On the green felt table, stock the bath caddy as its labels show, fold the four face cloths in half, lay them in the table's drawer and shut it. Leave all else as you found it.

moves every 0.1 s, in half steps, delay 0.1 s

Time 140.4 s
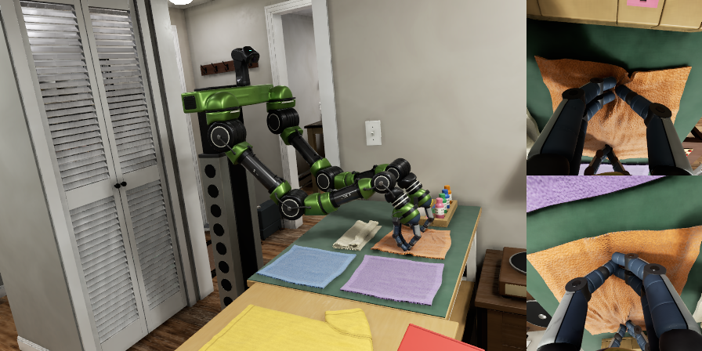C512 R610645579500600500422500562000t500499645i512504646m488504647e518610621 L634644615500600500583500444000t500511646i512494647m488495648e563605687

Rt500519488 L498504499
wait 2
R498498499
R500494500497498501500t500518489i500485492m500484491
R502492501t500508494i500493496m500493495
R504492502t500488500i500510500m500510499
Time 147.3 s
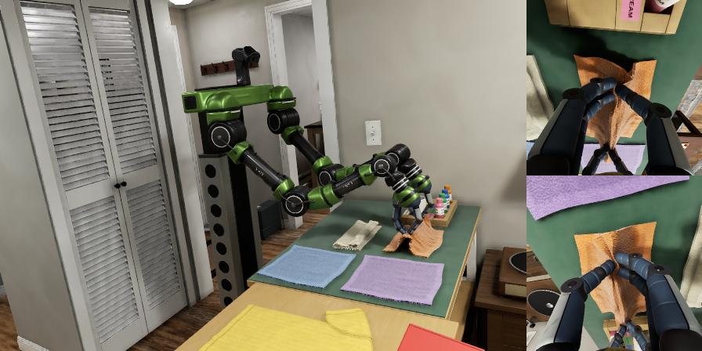C512 R612629579500600499421500562000t500493646i512510647m488511647e522606619 L635628615500600500583500444000t500511646i512495647m488495648e565601684

R506452492 L508452493
R507454490 L509456491
R507460490 L509460491
R509462491 L508464493
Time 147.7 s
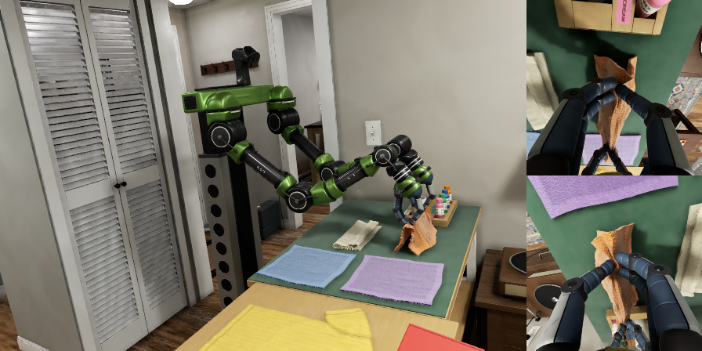C512 R613620578500600500421500562000t500493646i512510647m488511647e526601617 L636620614500600500583500444000t500511646i512495647m488495648e568597681

R506470492 L505470494
R505474494 L505474494
R502484496 L503484495
hold
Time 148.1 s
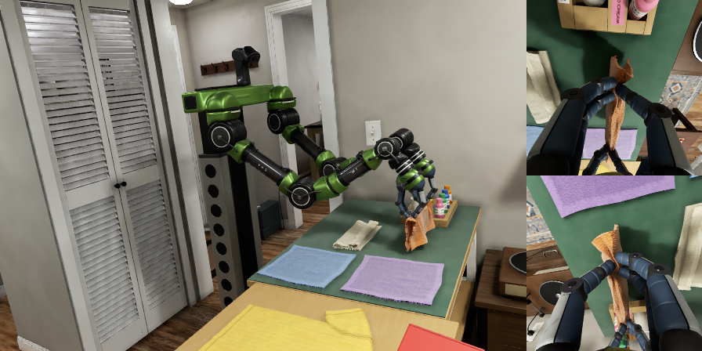C512 R615615577500600500421500562000t500493646i512510647m488511647e528598616 L638615613500600500583500444000t500511646i512495647m488495648e569594680

hold
hold
hold
hold
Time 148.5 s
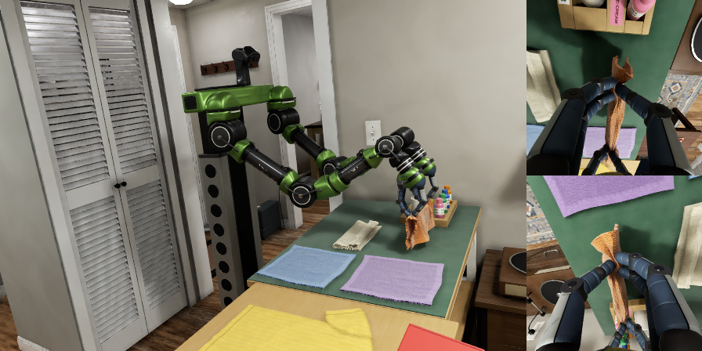C512 R615614577500600500421500562000t500493646i512510647m488511647e528598616 L638615613500600500583500444000t500511646i512495647m488495648e570593680

hold
hold
hold
hold
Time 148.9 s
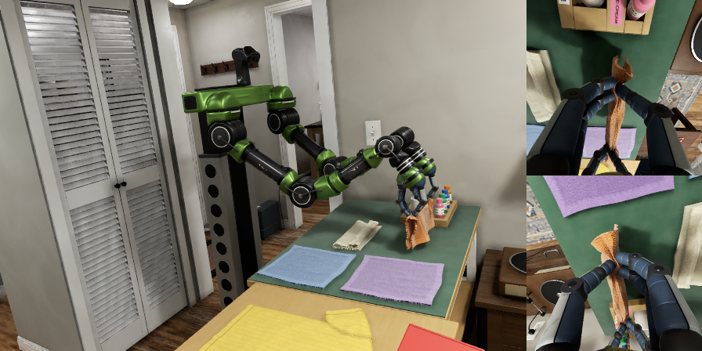C512 R615614577500600500421500562000t500493646i512510647m488511647e528598616 L638614613500600500583500444000t500511646i512495647m488495648e570593680

hold
hold
R493508501 L495506502
R489514503 L491512504
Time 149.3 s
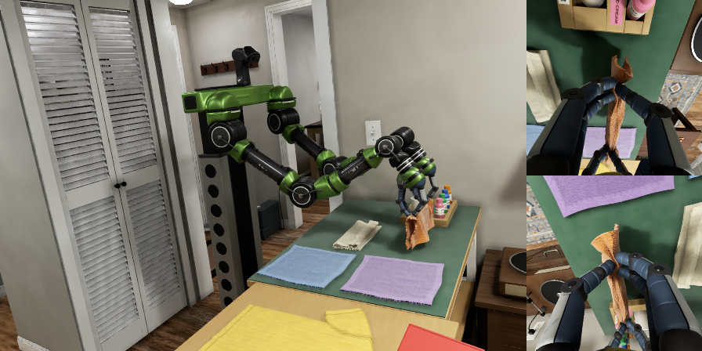C512 R615615577500600500421500562000t500493646i512510647m488511647e528598616 L638615613500600500583500444000t500511646i512495647m488495648e570593680

R485520508 L485518508
R482522509 L482522509
R478526511 L480528512
R477528513 L477528513
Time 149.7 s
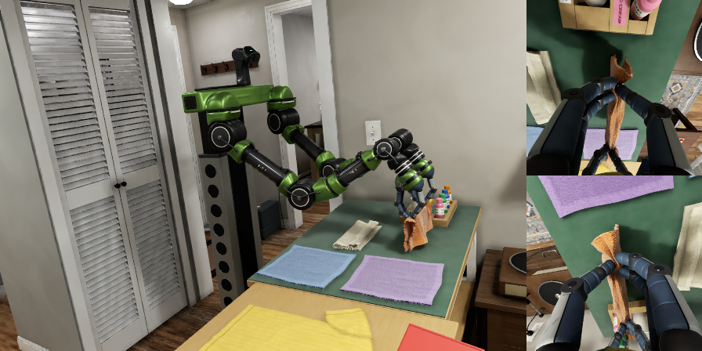C512 R613618579500600500421500562000t500493646i512510647m488511647e526602617 L636617614500600500583500444000t500511646i512495647m488495648e568597682

R474532516 L474532516
R471532516 L471530516
R467532519 L469532520
R466532518 L467532519
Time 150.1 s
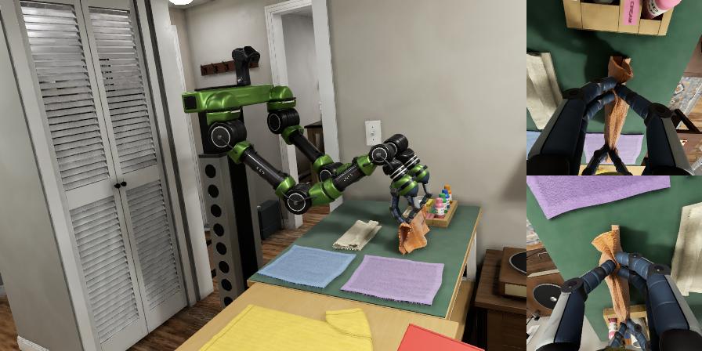C512 R609623581500600499421500562000t500493646i512510647m488511647e522607620 L632622617500600500583500444000t500511646i512495647m488495648e564603685

R465534520 L467534521
R465534520 L466534523
R466536523 L466534523
R466536523 L467536521
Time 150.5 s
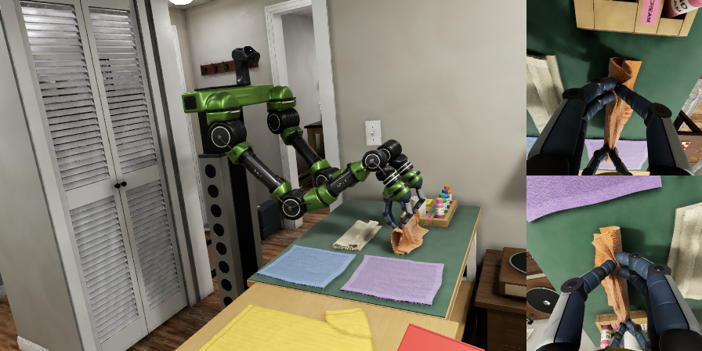C512 R604628585500600499421500562000t500493646i512510647m488511647e516612623 L627628620500600500583500444000t500511646i512495647m488495648e560609689

R467536521 L467536521
R467536519 L467536519
R467536519 L467534519
R467534519 L470534518
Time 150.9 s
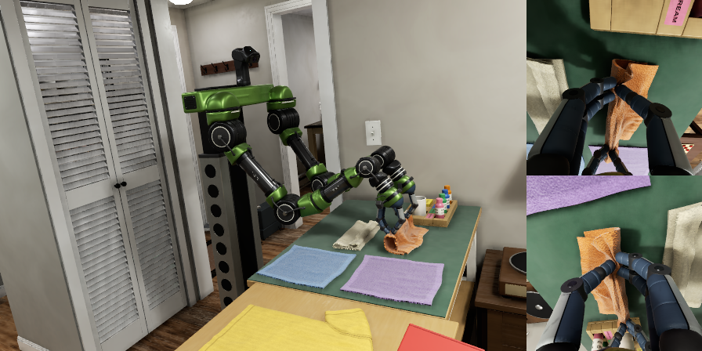C512 R599634588500600499421500562000t500493646i512510647m488511647e510617626 L622634624500600500583500444000t500511646i512495647m488495648e555614693

R470532518 L470532518
R471530516 L473530517
R475528514 L474526516
R476524512 L477522513
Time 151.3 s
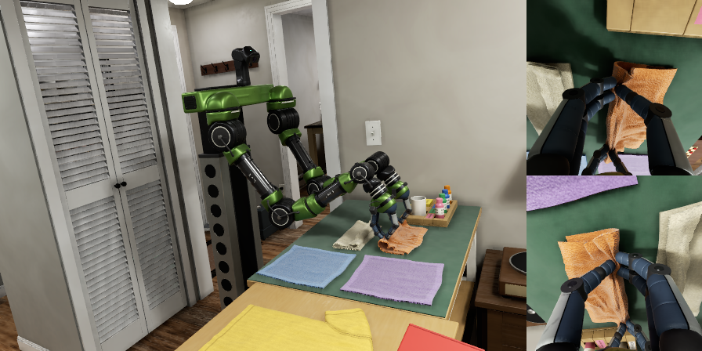C512 R594639592500600499421500562000t500493646i512510647m488511647e505621628 L617639627500600500583500444000t500511646i512495647m488495648e551618697

R478520511 L478518511
R481514510 L481514510
hold
R492504503 L492506503
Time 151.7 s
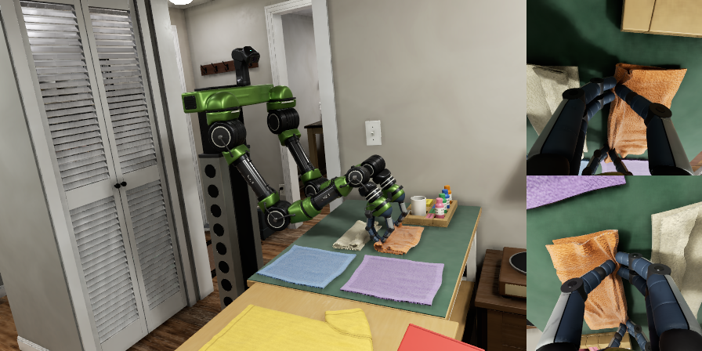C512 R591642594500600499421500562000t500493646i512510647m488511647e502623630 L614642629500600500583500444000t500511646i512495647m488495648e549620699

hold
hold
hold
hold
hold
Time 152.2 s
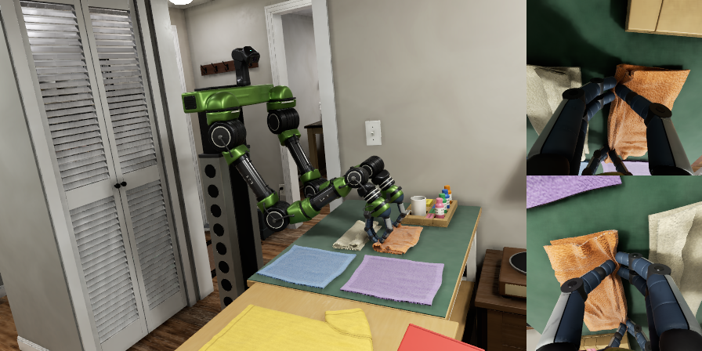C512 R591642594500600500421500562000t500493646i512510647m488511647e502623630 L614642629500600500583500444000t500511646i512495647m488495648e549620700

R495502502t500520488i500484492m500483492 L496500503t500479489i500515492m500517491
R492502503t500510494i500490496m500490496 L494502503t500487494i500508496m500509495
R491502504t500493499i500504499m500504499 L491502504t500503499i500492499m500492499
R489500503t500495500i500502500m500501500 L489502503t500501500i500495500m500495499
R488502505t500486500i500511500m500510500 L488500505t500510500i500487500m500486499
